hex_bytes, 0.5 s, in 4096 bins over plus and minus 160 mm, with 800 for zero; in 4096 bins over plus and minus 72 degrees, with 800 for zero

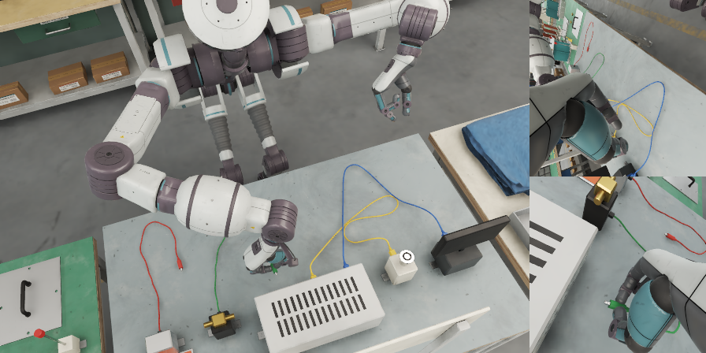R -62 1167 438, 33 94 7, -93 34 -15, 0, tips 24 45 132, 28 70 135, 9 55 80. L 322 951 817, 36 79 -49, 93 -26 27, 6, tips 21 -39 153, 23 -77 155, 8 -54 93. Camera 1214, -6 84 54, 100 8 0

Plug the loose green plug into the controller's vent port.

9287DA89485D804814FFF80080080080080080080080D7EF7FF7FE800800800800F2E800800800800800800800800800
